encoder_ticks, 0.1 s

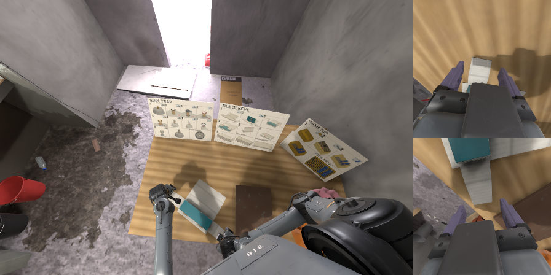R joints -3 25 -94 97 14 -71 52, 11 -29 51, 0 0 -100, 48 -88 0, 80. L joints -9 -3 -14 83 19 -74 24, 349 157 52, 0 0 -100, 48 -88 0, 80. Torso joints 699. Base. Camera 213 -27 989, 36 -18 -91, -45 -89 0
2018,2333,980,3148,2202,1238,2637,80,1945,2014,1890,2997,2260,1202,2323,80,699,0,0,2048

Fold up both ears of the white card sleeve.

2007,2319,997,3101,2189,1273,2637,76,1956,2002,1909,2947,2244,1240,2321,76,699,0,0,2048
